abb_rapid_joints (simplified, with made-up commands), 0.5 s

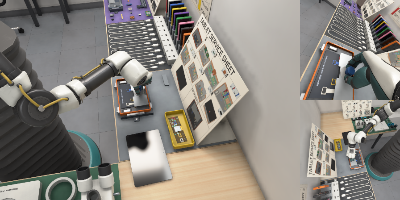R joints -3 34 91 56 -58 -39, 409 -370 809, 0 0 -100, 84 54 0, 17, tips 15 32 124, 24 65 125, 7 63 125, -10 42 57, -22 42 52. Torso joints 449. Base. Camera -60 -851 1541, 48 43 -77, 65 -76 -2
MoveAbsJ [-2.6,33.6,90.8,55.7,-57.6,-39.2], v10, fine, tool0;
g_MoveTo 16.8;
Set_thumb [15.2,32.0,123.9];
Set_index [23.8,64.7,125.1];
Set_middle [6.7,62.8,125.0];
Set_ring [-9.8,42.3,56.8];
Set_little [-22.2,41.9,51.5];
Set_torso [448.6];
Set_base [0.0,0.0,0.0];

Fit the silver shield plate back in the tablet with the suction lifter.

MoveAbsJ [-3.7,35.2,93.9,55.9,-57.6,-36.1], v30, fine, tool0;
g_MoveTo 1.8;
Set_thumb [16.1,35.9,123.0];
Set_index [22.3,60.2,123.6];
Set_middle [6.9,61.4,124.6];
Set_ring [-9.9,42.3,56.8];
Set_little [-21.4,41.4,51.0];
